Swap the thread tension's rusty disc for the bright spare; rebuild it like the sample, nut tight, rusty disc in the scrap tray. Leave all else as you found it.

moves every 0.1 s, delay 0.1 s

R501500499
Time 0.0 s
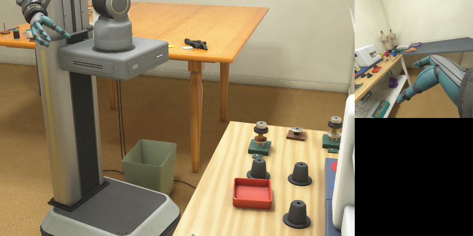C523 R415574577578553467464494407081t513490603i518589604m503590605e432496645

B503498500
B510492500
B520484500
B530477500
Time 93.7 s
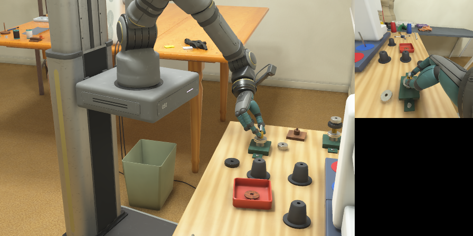C523 R551623523548577458434500425004t514526604i514548606m505538553e494531549

Rt500498500i500502500
Rt500498500i500502500
Rt500495500i500507500m500500501
Rt499490500i499513500m500501503
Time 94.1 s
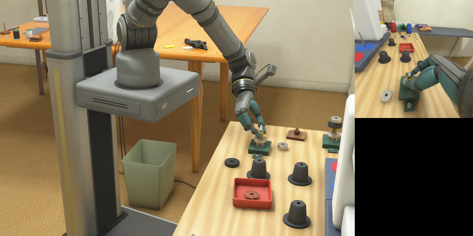C523 R551623523548577458434500425008t513524604i514549605m505538553e494531549

Rt499485500i499517500m500500504
Rt500487500i499515500m500498507
Rt500493500m500498506
Rt500498500
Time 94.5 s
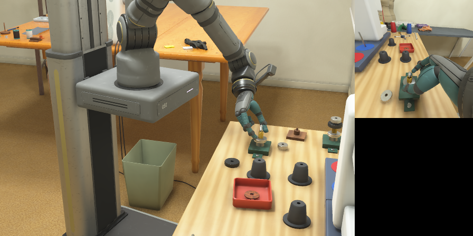C523 R551623523548577458434500425031t513509604i513568606m505537559e494531549

Rm500500502
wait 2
R500497499
R500494499
R500489500
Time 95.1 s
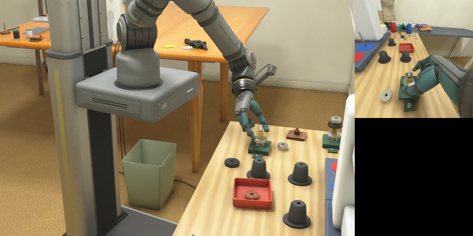C523 R551622523548577458434500425033t513508604i513570605m505536562e494530549

R500485500
R500480500e490488506
R498477499e488487508
R490478495500504500500
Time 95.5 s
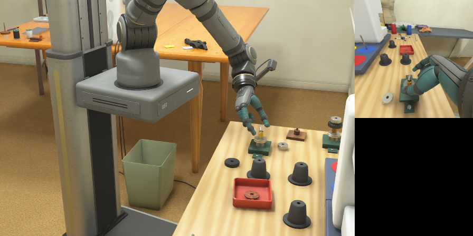C523 R551617523548577458434500425033t513508604i513570605m505536562e491527552

R479482489500507500500
R466488482500511500500
R456494477500514500500
R451504474500515500500
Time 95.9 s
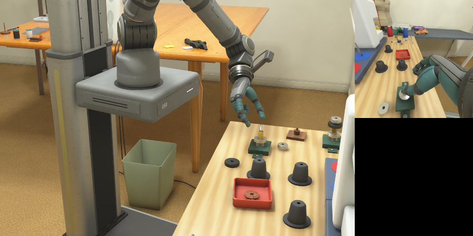C523 R546612520546576455430500429033t513508604i513570605m505536562e486523554

R452514473500515500500
R463527476500512500500e495514482
R477537481500508501500e503525473
R489539487
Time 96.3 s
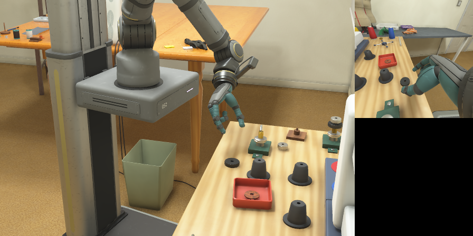C523 R531615512539576448420501441033t513508604i513570605m505536562e482522553

R497535491
R501524495
hold
hold
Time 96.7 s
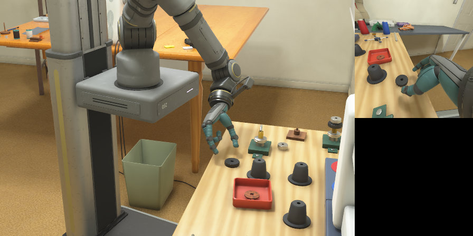C523 R528626508536577447417500444033t513508604i513570605m505536562e485530546

hold
hold
R505502491
R509505483
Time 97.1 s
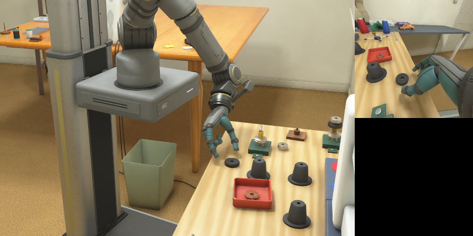C523 R529628508536577447417500444033t513508604i513570605m505536562e485531545

R510510483
R507513488
R504511494500500499500
hold
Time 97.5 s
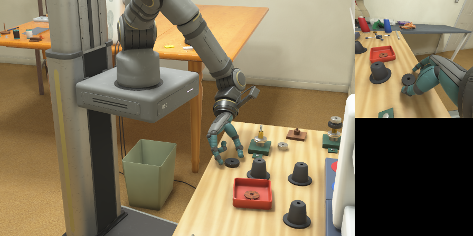C523 R531631504536577447417500444033t513508604i513570605m505536562e487535543

hold
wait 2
Rt500505500i500495500
hold
Rt500505500i500495500
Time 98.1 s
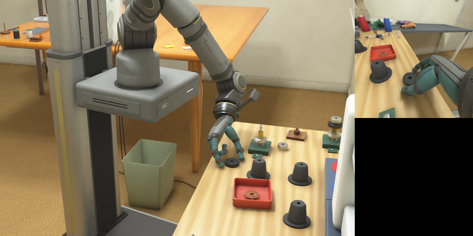C523 R531632503537576447417500444031t513509604i513569606m505536562e487536542

Rt500504500i500495500
Rt500504500i500494500
Rt500504500i500494500
Rt500504500i500494500
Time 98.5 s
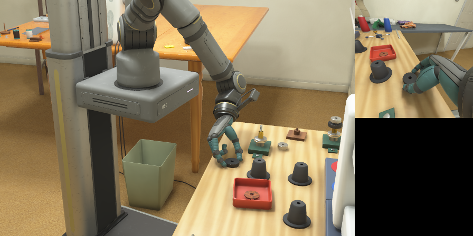C523 R531632503537576447417500444022t513514604i513562606m505536562e487536542

Rt500502500i500497500
Rt501506499i501493498m500500499
Rt501510498i502490497m500500497
Rt500511498i501490497
Rt501512498i501489498m500500497
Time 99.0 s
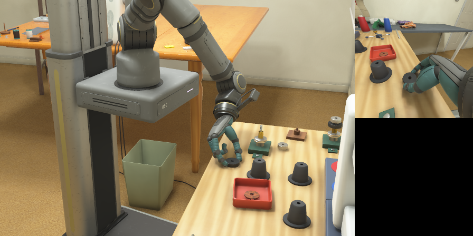C523 R531632503537576447417500444020t513516604i513559605m505536560e487536542

Rt500508499i500492499m500500497
R500498500t500505499i500495499
R500496500m500500498
R500494500i501495499m500501499
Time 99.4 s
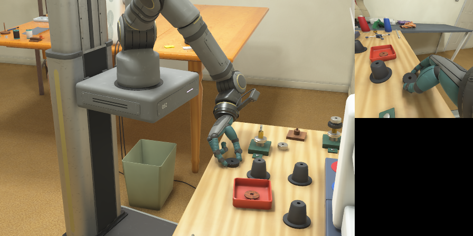C523 R531631503537576447417500444020t513515604i512560605m505536556e487536542

R500493500
R500492500
R500487500
R500479499
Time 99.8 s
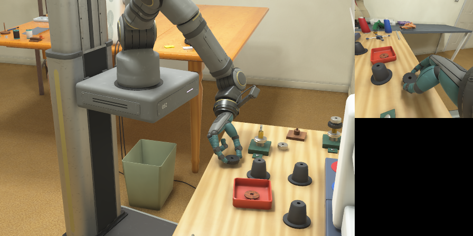C523 R531629503537576447417501444021t513515604i513560605m505537556e486534544

R501469500e488479513
R502458502500499500500e485473520
R509455509500496501500e486471525
R520457521500492501500e493473527
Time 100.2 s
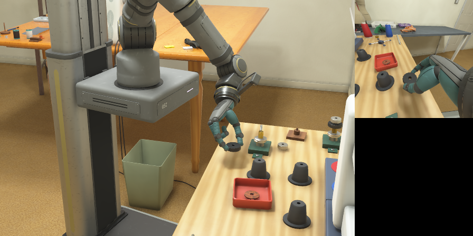C523 R532619504537576447418501443021t513515604i513560605m505537556e484528547

R531468532500488500500e501481523
R539480539500485500500e509490515
R541492541500485500500e514498508
R538499538500486500500e517503503
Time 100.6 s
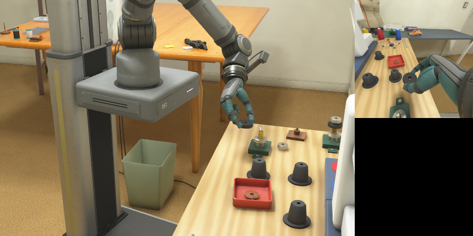C523 R543610515544577453427500432021t513515604i513560605m505537556e484521555

R530505530500489500500e516507498
R519511519
R510513510
hold
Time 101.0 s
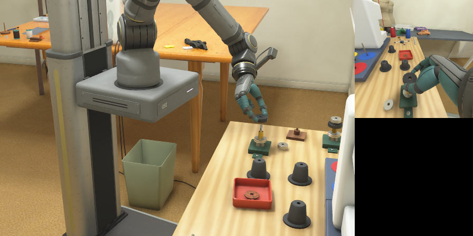C523 R551612523548577457434500425021t513515604i513560605m505537556e489524554

R502505501500499500500
R500501500
hold
hold
R500500500
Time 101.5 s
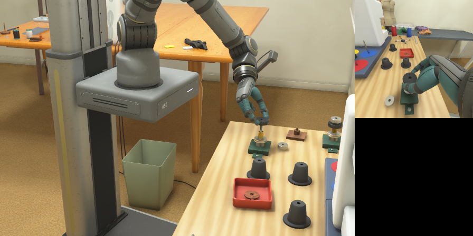C523 R551613523548576458434500425021t513515604i513560605m505537556e489525553

hold
R500502500
R500503499
R500503499
R500503499
R500503500t501506499
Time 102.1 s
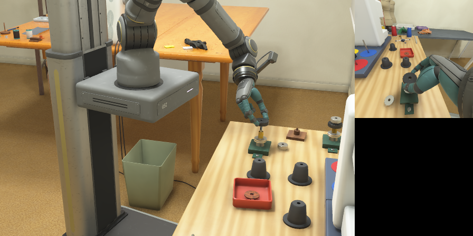C523 R551614523548577458434500425021t513515604i513560605m505537556e490525553

R501504500
R501504500
R500507500
R500510500
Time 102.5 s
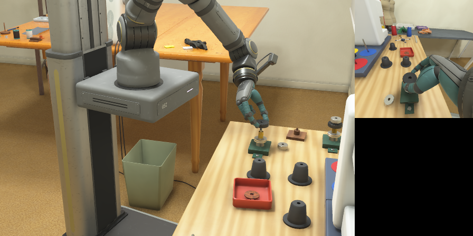C523 R551615523548576458434500425020t513516604i513560605m505537556e491526552

R500511500
R500509499
R500506499
hold
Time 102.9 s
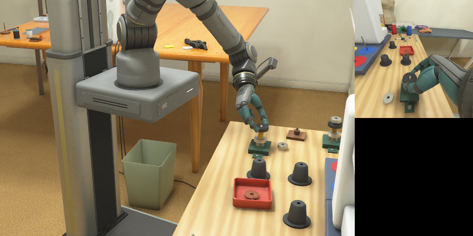C523 R551618523548576458434500425020t513516604i513560605m505537556e492528551

hold
hold
R500500500
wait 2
Rt500505500i500496500
Rt500498501i499505501m500500501
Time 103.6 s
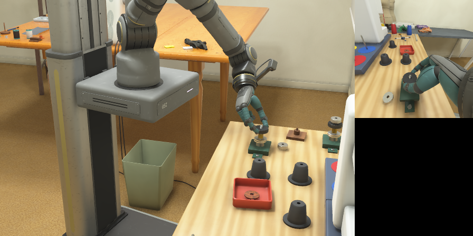C523 R551619523548576458434500425020t513516604i513560605m505537556e492528551

Rt500489502i499517501m500499503
Rt500480500i500523499m500500505
Rt500481499i501522497m500500505
Rt500485498
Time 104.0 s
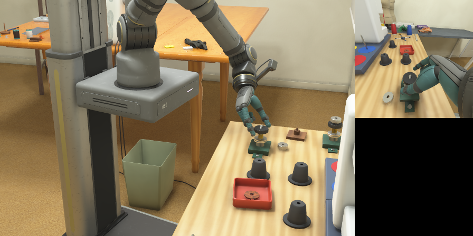C523 R551619523548577458434500425044t513502606i512580606m505537560e492528551

Rt500491498
hold
Ri500501500
hold
hold
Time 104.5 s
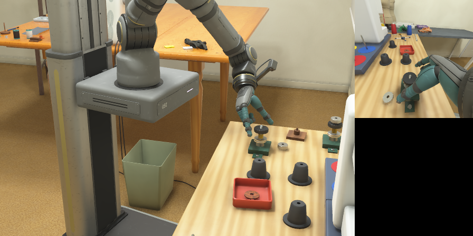C523 R551619523548577458434500425061t513490603i513589604m505537562e492528551

hold
R500498499t500505501i500494502
R500496500t500509499i500489498
R500493500t500511495i500488495
R500491500t500513488i500489487
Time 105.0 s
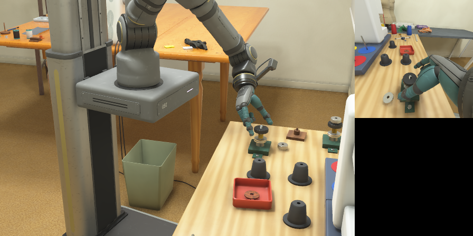C523 R551618523548576458434500425045t513499603i513577603m505537562e492528551

R500488500t500511488i500490488
R500486500t500509493i500494495
R501485499501497503500t499503499i500499500
R503485499502494506500t499499499i500500499
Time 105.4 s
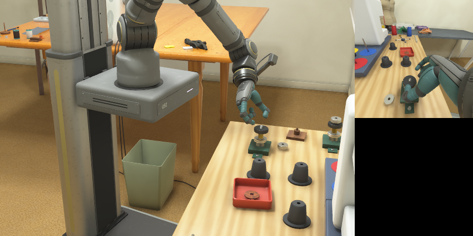C523 R551615523548577458434500425029t513510592i513568593m505537562e491526553

R506488499504490510500t500502498i500498498
R510492499505486513500
R512495499506484516500i500497500e495499499
R514497499507483517500t500502500i500498500
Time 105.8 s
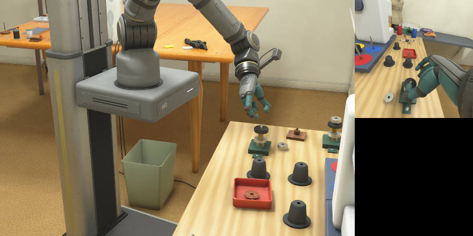C523 R553612523544583466443496418027t513512591i513567592m505537562e488523555

R514498500507482517500t500504499i500496499m500500499
R515499500507482517500t500501500i500500499m500500501
R515499500507481518500i500501500m500500501
R515499500507481518500
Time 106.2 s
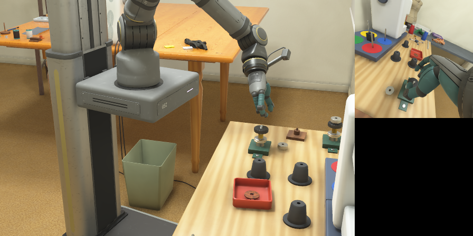C523 R557611524532593480461494408023t513515590i513564591m505537562e488523554

R515499500507482518500
R515499500507482518500
R516500500506482518500
R515504500506482517500
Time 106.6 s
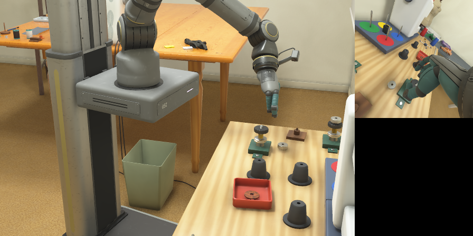C523 R562611524513599494483496401025t513514591i513565591m505537563e490527551

R512520500505485514500
R509536500504489510500
R505544500e517527485
R502542500
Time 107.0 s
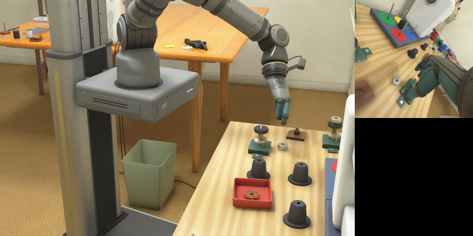C523 R565620525501600500497500400025t513514591i513565591m505537563e495533548

R500529500
R500516500
hold
hold
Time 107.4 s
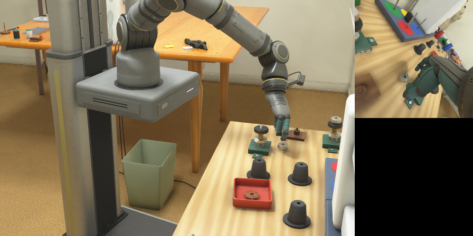C523 R565627525500600500498500400025t513514591i513565591m505537563e497537546

hold
hold
R503508499
R506516498
R506520498
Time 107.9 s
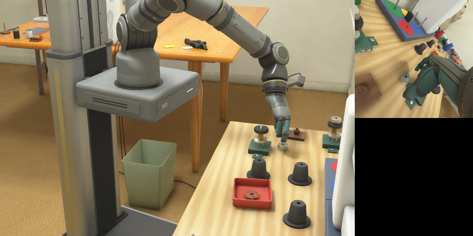C523 R566629525500600500498500400025t513514591i513565591m505537563e498538546

R504519498
hold
R500507499
hold
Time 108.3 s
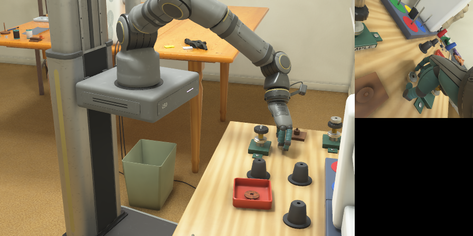C523 R567634524500600500498500400025t513514591i513565591m505537563e501542545

hold
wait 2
R500499500t501505500i501495500
hold
Ri501495500
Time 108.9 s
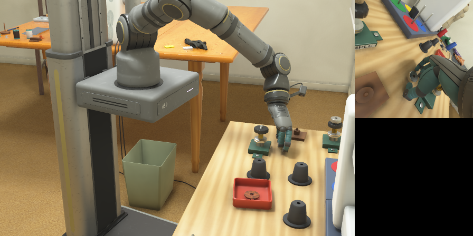C523 R567635524500600500498500400023t513515591i514564591m505537563e501542545

Ri500495500
Ri500495500
Rt500502500i500495500
Rt500503500i500495500
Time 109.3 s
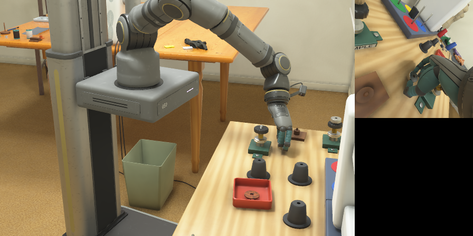C523 R567634524500600500498500400016t514519591i514557591m505537563e501542545

Rt500502500i500499500
Rt500501499i500498499m500500499
Rt500504498i501496497m500500497
Rt500505498i501494497
Rm500500497
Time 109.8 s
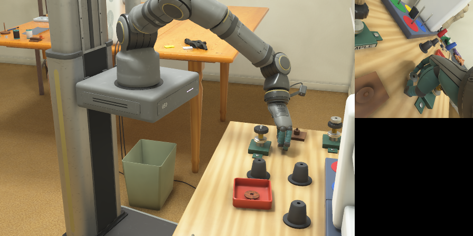C523 R567634524500600500498500400013t514521590i515555591m505537561e501542545

Rt500505498i501493498m500500497
hold
Rm500500497
R500498500
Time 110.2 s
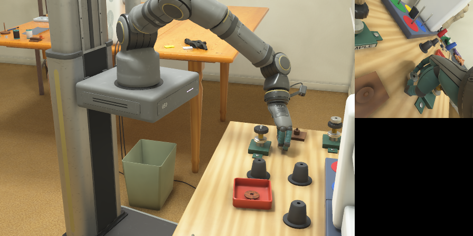C523 R567634524500600500498500400012t514522590i514555592m505537557e501542545

R500496500
R500494500m500500498
R500493499
R499491499
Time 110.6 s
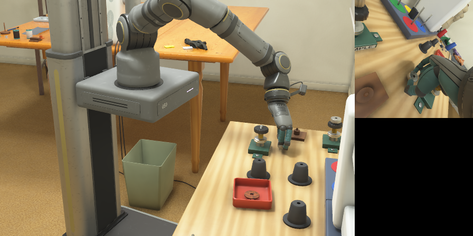C523 R567633524500600500498500400012t514522590i514556592m505537555e501541545

R499486500501499501500m500501498
R500478500
R500467500500498500500
R500456500500497500500
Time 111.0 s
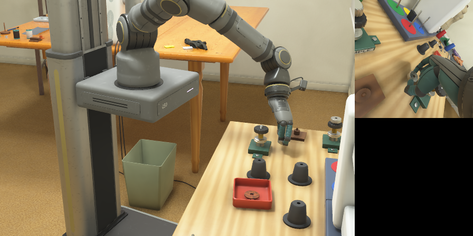C523 R567628524500600500499500400012t514522590i514556592m505538553e498538546

R498450499500493500500e478475509
R496450499500488500500e473474509
R493460499500483500500
R490475499500479500500
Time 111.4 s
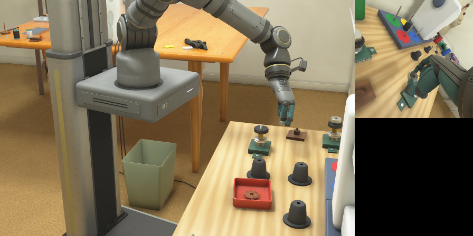C523 R567615524500600500505500400012t514522590i514556592m505538553e493531548

R488488499500477500500
R487496499500476500500
R487499498500476500500
R487499498500475500500
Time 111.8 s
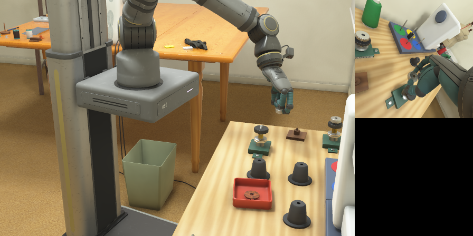C523 R563609524500600500529500404012t514522590i514556592m505538553e484525550

R487499498500475500500
R487500499500475500500
R487500499500475500500e473498499
R487500498500475500500
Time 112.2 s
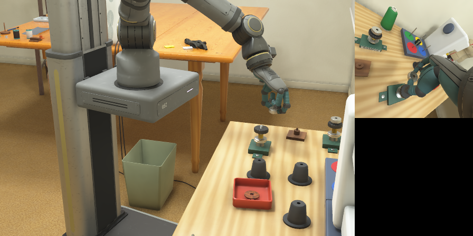C523 R559609523500600500553500415012t514522590i514556592m505538553e475523551

R487500498501475500500
R488499498501476500500
R488503498500478500500
R490508498500480499500
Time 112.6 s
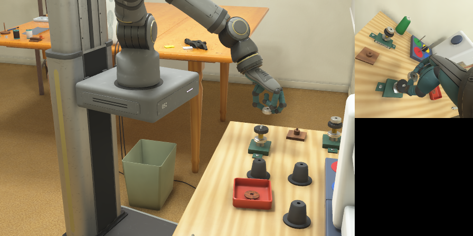C523 R555609523499600500574501433012t514522590i514556592m505538553e467523550

R492514499500485499500
R496519499500491500500
R498517500
R500512500
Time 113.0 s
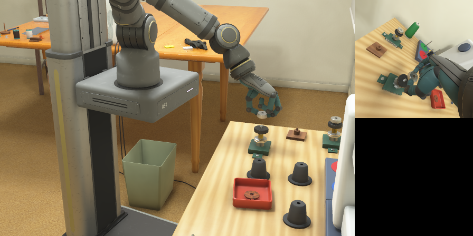C523 R552613523500600500585500448012t514522590i514556592m505538553e462526547

hold
R500502500
hold
hold
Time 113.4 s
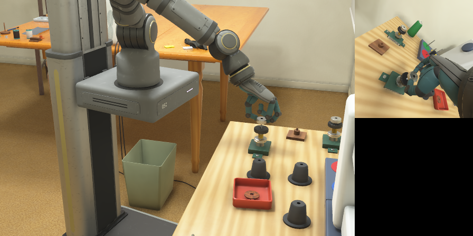C523 R552616523500600500586500449012t514522590i514556592m505538553e463527546

R500500500
R500501500
R501502500
R501503500
R501503500
R500503500
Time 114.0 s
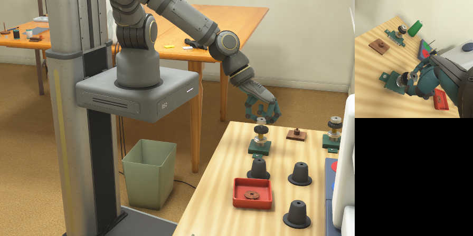C523 R552616523500600500586500449012t514522590i514556592m505538553e463527546

R500504500
R500505500
hold
hold
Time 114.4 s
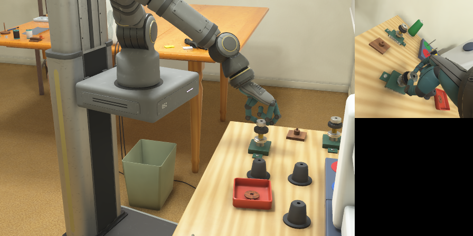C523 R552618523499600500586500449012t514522590i514556592m505538553e464528546

hold
hold
R500500500500505500500t501506498i502490495
R499500500500512500500e504499501
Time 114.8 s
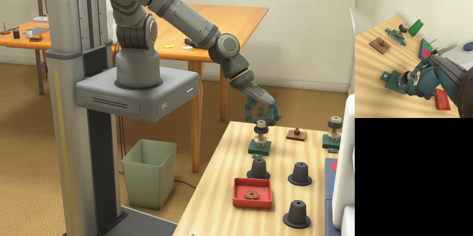C523 R552618523500600500586500448012t514522590i514556592m505538553e464528546

R499500500500521500500t501507498
R499500500500529500500
R500500500500539500500
R500501500500547500500e529500501
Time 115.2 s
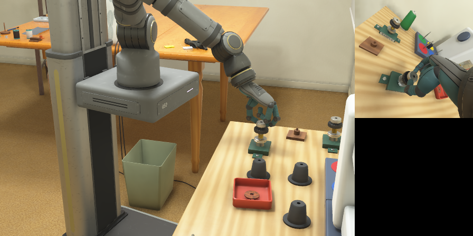C523 R552618523499600500572501430012t514522591i515555592m505538553e466527546

R500501500500558500500
R500500500500567500500e547511496
R500500500499573500500
R500500500499575500500
